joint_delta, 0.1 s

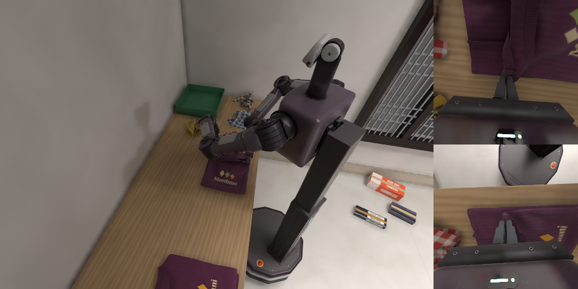R joints 71 13 -118 97 -57 -24 132, 327 -16 73, 3 2 -100, -63 77 0, 4. L joints 50 21 -69 62 -70 -35 152, 520 119 73, 5 -1 -100, -56 83 -4, 3. Torso joints 879. Base. Camera -240 778 1145, 52 -48 -70, -66 -75 2

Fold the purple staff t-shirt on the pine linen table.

R491513493470516517471498 L511446495408520512472498
